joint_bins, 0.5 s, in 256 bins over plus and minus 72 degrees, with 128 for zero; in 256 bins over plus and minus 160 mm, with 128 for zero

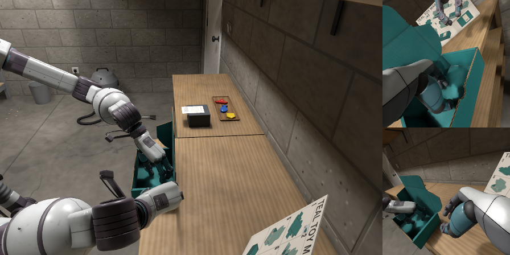R joints 57 31 5 72 76 -90 -5, 793 -379 1012, -18 68 -72, 95 29 4, 22, tips 21 37 153, 30 79 155, 6 80 155. L joints 75 17 -66 88 36 -61 22, 780 -139 887, 13 1 -99, -75 66 -9, 41, tips 22 -27 153, 30 -89 155, 6 -88 154. Torso joints 501. Base. Camera 834 -929 1568, 8 85 -51, 100 -9 1

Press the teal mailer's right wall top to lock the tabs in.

134 130 116 128 127 118 105 47 128 128 128 128 128 128 128 128 128 128 128 128 128 128 128 128 88 127 127 128 128 128 128 128 128 128 128 128 128 128
